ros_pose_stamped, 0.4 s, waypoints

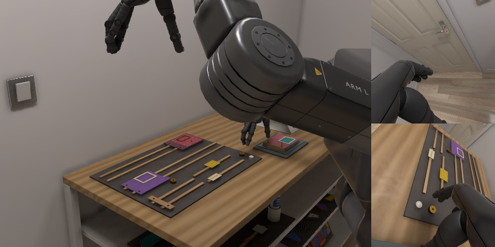R 180 -610 72, -1 0 -100, 76 65 0, 96, tips 15 -13 123, 24 106 124, 6 107 126, -10 40 66, -21 39 59. L 466 82 531, 0 0 -100, -100 0 0, 96, tips 15 12 123, 21 -106 124, 4 -106 125, -13 -107 122, -28 -104 102. Base. Camera 331 787 646, 8 -93 -35, -100 -9 0
right_pose: {position: {x: 0.1796, y: -0.6099, z: 0.0715}, orientation: {x: -0.416, y: -0.909, z: 0.000, w: 0.004}}
right_gripper: {position: 0.0960}
right_thumb: {thumb_x: 0.0153, thumb_y: -0.0125, thumb_z: 0.1229}
right_index: {index_x: 0.0238, index_y: 0.1061, index_z: 0.1242}
right_middle: {middle_x: 0.0060, middle_y: 0.1067, middle_z: 0.1257}
right_ring: {ring_x: -0.0099, ring_y: 0.0399, ring_z: 0.0661}
right_little: {little_x: -0.0212, little_y: 0.0388, little_z: 0.0592}
left_pose: {position: {x: 0.4661, y: 0.0821, z: 0.5309}, orientation: {x: 0.707, y: -0.707, z: -0.001, w: 0.001}}
left_gripper: {position: 0.0960}
left_thumb: {thumb_x: 0.0151, thumb_y: 0.0120, thumb_z: 0.1231}
left_index: {index_x: 0.0211, index_y: -0.1057, index_z: 0.1242}
left_middle: {middle_x: 0.0040, middle_y: -0.1062, middle_z: 0.1253}
left_ring: {ring_x: -0.0125, ring_y: -0.1069, ring_z: 0.1215}
left_little: {little_x: -0.0281, little_y: -0.1044, little_z: 0.1022}
base: {forward: 0.0000, left: 0.0000, turn_left: 0.000}

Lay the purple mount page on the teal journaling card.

right_pose: {position: {x: 0.3060, y: -0.5205, z: 0.0727}, orientation: {x: -0.602, y: -0.799, z: -0.006, w: -0.003}}
right_gripper: {position: 0.0955}
right_thumb: {thumb_x: 0.0150, thumb_y: -0.0120, thumb_z: 0.1236}
right_index: {index_x: 0.0238, index_y: 0.1057, index_z: 0.1242}
right_middle: {middle_x: 0.0059, middle_y: 0.1066, middle_z: 0.1258}
right_ring: {ring_x: -0.0099, ring_y: 0.0400, ring_z: 0.0666}
right_little: {little_x: -0.0210, little_y: 0.0388, little_z: 0.0590}
left_pose: {position: {x: 0.4665, y: 0.0817, z: 0.5307}, orientation: {x: 0.707, y: -0.707, z: 0.000, w: 0.001}}
base: {forward: 0.0001, left: 0.0000, turn_left: 0.000}
